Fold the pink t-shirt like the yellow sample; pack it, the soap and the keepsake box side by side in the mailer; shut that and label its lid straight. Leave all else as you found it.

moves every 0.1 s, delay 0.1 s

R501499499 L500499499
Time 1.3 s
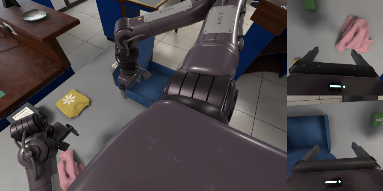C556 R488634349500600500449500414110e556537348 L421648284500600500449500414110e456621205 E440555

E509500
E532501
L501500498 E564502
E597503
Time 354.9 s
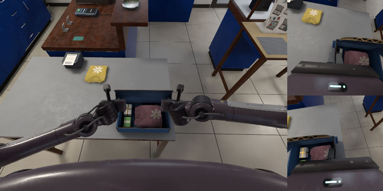C558 R536651336502573568600502494003e614576276 L469651337499573568600498504003e391597255 E500557

Le515520480
Le517521480
Le519521479
Re501506496 L501499499e517517482
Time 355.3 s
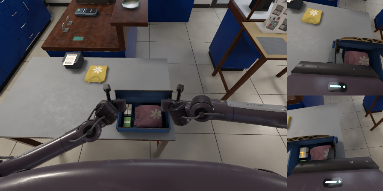C558 R536651336502573568600502494003e614576276 L469651337499573568600498504003e397605247 E500557

Re502513488 Le511510490
Re503518483
Re502519481
Re501518481
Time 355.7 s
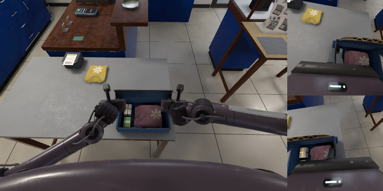C558 R536651336502573568600502494003e615581272 L468651337499573568600498504003e400609242 E500557

Re499518481
Re498519481
Re497519481
Re495519481
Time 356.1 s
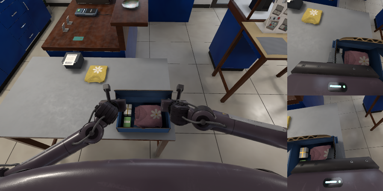C558 R536651336502573568600502494003e615588264 L468651337499573568600498504003e401609242 E500557

Re494519481
Re492520481
Re491520480
Re489520480
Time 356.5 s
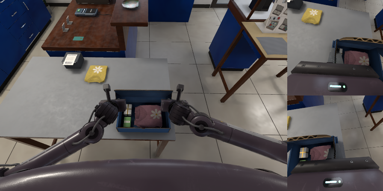C558 R536651336502573568600502494003e613596256 L469651337499573568600498504003e401609242 E500557

Re487520479
Re485520479
Re483521478
Re481521478
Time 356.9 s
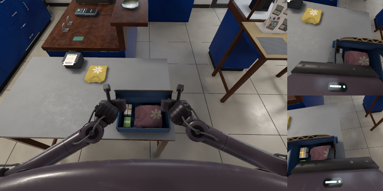C558 R536651336502573568600502494003e608604248 L469651337499573568600498504003e401610242 E500557

R498502497501499500500e486514485 L501501497502500500500
R498506493505500501500e501499501 L502505494506500500500e488488514
R499509490509500500500e508492508 L501508491510501500500
R499511489510499500500e503497504 L501509490511501501500
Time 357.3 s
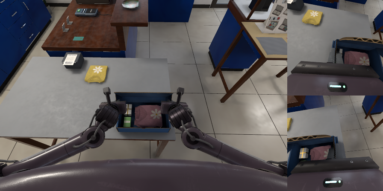C558 R536653335503568573600503494003e605608244 L469653336499569573600497504003e398607245 E500557

R499511489510499500500 L501510489511500501500
R499512489510499500500 L501510489510500500500
R499512490510500500500 L501510490510501500500
R499512490510500500500 L500511491511501501500
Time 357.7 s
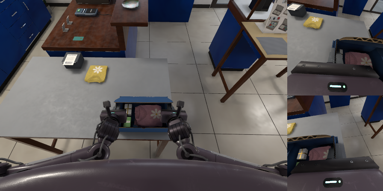C558 R536657331502555583600503495003e605608244 L469657332499556583600496503003e398607246 E500557

R499513491510499500500 L500511491511500501500
R500513492510499500500 L501511492510500500500
R500513492510500500500 L501512493510500500500
R499514493510500500500 L501512493510500500500
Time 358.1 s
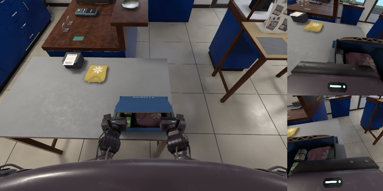C558 R536661328502543590600504496003e601611241 L468662329499543590600496502003e402610243 E500557

R499512494509500500500e489508492 L500510494509500500500
Re494504494 L501505496
hold
R500501498
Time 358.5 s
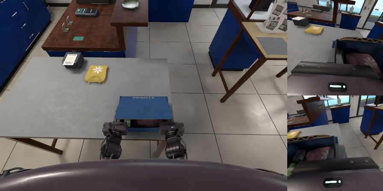C558 R536665326503531595600505496003e597614238 L468666327499531595600496502003e405613241 E500557

hold
R500501498500499499510
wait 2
R499501499
hold
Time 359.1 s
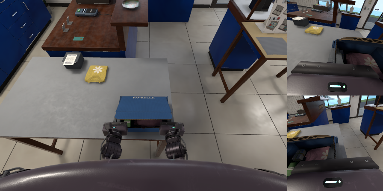C558 R536665326502531595600504496003e597613238 L469666327499531595600496502003e406613241 E500557

R500500499
R500500499500500500513
hold
R501499499
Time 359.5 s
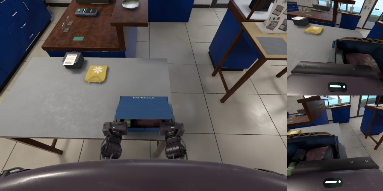C558 R536666326502531595600504496019e597614238 L469666327499532595600496502003e405613241 E500557

hold
hold
hold
R500499492
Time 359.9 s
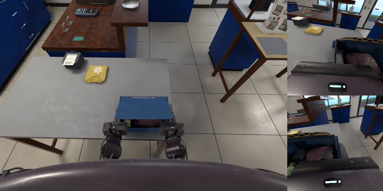C558 R536666326502531595600504496026e597614238 L469666327499532595600496502003e405613241 E500557

R500499483
R501499475500499500500
R506498472500498500500
R520498479500493500500
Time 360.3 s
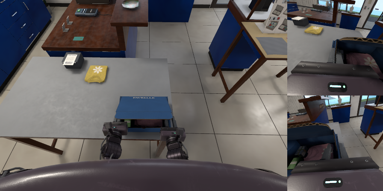C558 R536666320502532595600504497026e598613235 L469666327499532595600496502003e405613241 E500557

R534497491500487500503
R536494499498485500500
R531490504494486499506
R522486507491487497500
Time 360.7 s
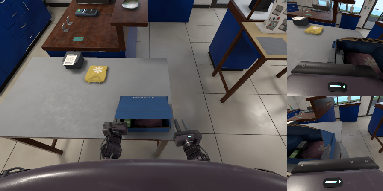C558 R548664315487533593599504513029e615599235 L468666327499532595600496502003e405613242 E500557

R514482508489488496504
R511480508488488495500
R511480507488488495504
R511481506488490496500
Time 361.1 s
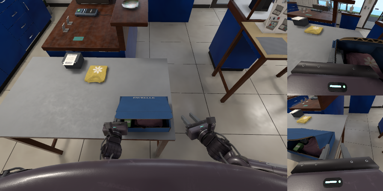C558 R556656319471550581594502533040e628575238 L469666327499532595600496502003e405613241 E500557

R509483505488493497500
R503485504490501500500
R498488503492509503500
R495489503493513505500
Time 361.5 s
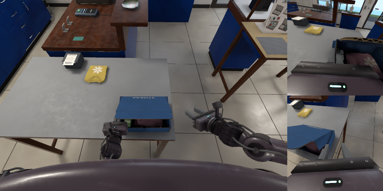C558 R559649321469563571593506536040e632559238 L468666327499532595600496502003e405613241 E500557

R494490503493515505504
R493490503493515505500
R493490502493515506500
R493490502493515506500
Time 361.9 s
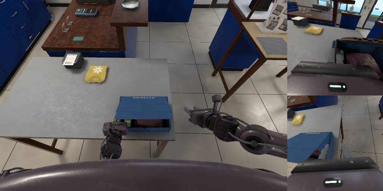C558 R557645323479569570598517513044e632560240 L469666327499532595600496502003e405613241 E500557

R493490502493515506500
R493489502494515506500
R493490502493515505503
R493490501493515505500
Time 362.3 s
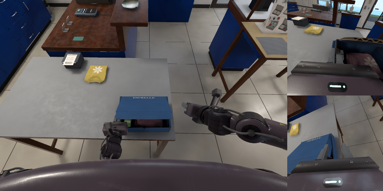C558 R555641324487573567596525491044e631564242 L469666327499532595600496502003e405613241 E500557

R494490502493515506500
R494491501493515506500
R494490501493515505500e482527532
R494490501493515505500e478526537
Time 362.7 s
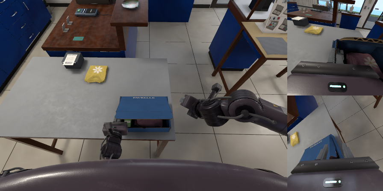C558 R552636325495580560588532464047e627573251 L469666327499532595600496502003e405613241 E500557

R493491501493515505503e477518540
R493493500493513505500e483495541 Le501501497
R494493500494511504500e492474539
R497494499495510503506e494464534
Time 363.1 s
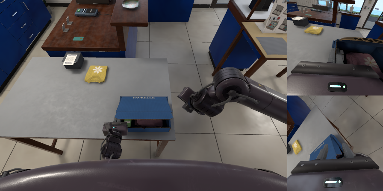C558 R549633326500584554577534447047e620578266 L469666327499532595600496502003e405613240 E500557

R492496498494511504500e489461534
R486497498494514505503e483463537
R483498499493515505500e477468535
R480499497493515505503e475474531
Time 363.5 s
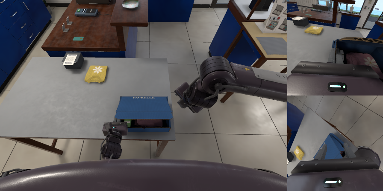C558 R545631326504589545562533429056e615561282 L468666327499532595600496502003e405613240 E500557

R479499497493515505500e476479527
R479500496493515506503e477484521
R479500496493516506500e477488518
R479499496493515506504e479488516 L499500499500500500500
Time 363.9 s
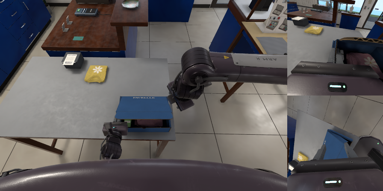C558 R536631325505594534541529413062e604551293 L469665326499532595600496502003e405613240 E500557

R478499497493515506500e479489514
R478500496493515506503e479488512
R478500496493515506500e481489510
R478500497494514506500e483490508
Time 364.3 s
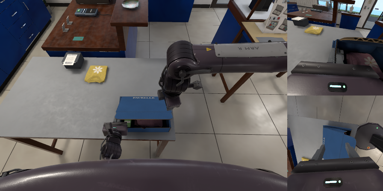C558 R528631324504597524520523405069e595546300 L468666326499532595600496502003e405613240 E500557

R474502497495512505500e476490510
R468507497496509504500e467488512
R464509498498505502500e463488512
R464511498e462496511
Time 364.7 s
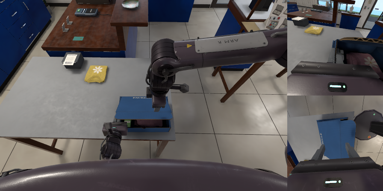C558 R514634323500599515499515401069e584541304 L468666326499531595600496502003e405613240 E500557

R470510499
R479507498
R489503498
R497501499
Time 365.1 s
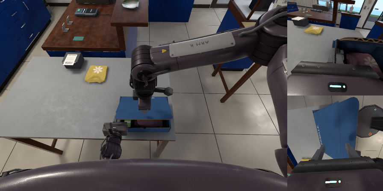C558 R503638323501599515499515401069e571542308 L469666326500531595600496502003e406613240 E500557

hold
hold
hold
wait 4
R501503497
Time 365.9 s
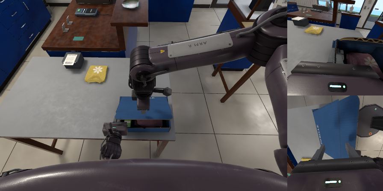C558 R502638323500599515499515401069e570542308 L469666326500531595600496502003e406613240 E500557

R501506495
R501508494
R501507494
R501504495
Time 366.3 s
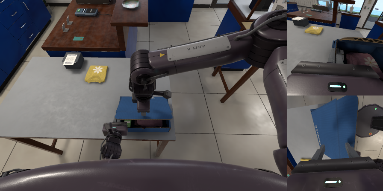C558 R502641322500599515499515401069e570543308 L469666326500531595600496502003e406613240 E500557

hold
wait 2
L501499499500500500510
hold
hold
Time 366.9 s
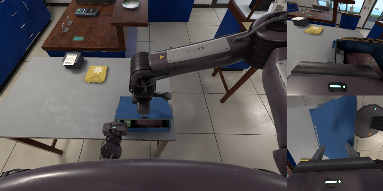C558 R502641321500599515499515401069e570544308 L469666326500532595600496502003e406613240 E500557

hold
L501499499500500500513
hold
hold
